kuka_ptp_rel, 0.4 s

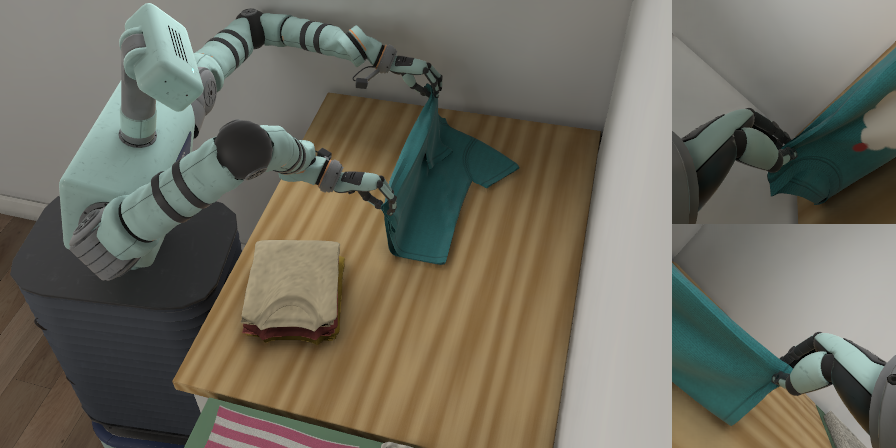R joints 144 20 -118 109 -154 96 -71, 553 44 121, 51 -7 -85, 85 -11 52, 0, tips 13 37 103, 18 48 106, 4 46 105. L joints 20 84 1 109 61 -38 47, 606 417 123, 52 -5 -85, -85 7 -52, 0, tips 15 -36 103, 18 -50 105, 3 -47 105. Torso joints 134. Base. Camera 724 -1027 1211, -17 67 -72, 98 18 -7

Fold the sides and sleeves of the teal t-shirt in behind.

R: PTP_REL {A1 -2.84, A2 -2.15, A3 1.78, A4 2.74, A5 -2.01, A6 4.47, A7 1.80}
R: SET_middle({middle_x 0.2, middle_y -1.3, middle_z -0.5})
L: PTP_REL {A1 -10.36, A2 -0.51, A3 5.55, A4 3.23, A5 -1.76, A6 2.26, A7 -0.27}
SET_torso({t1 1.1})
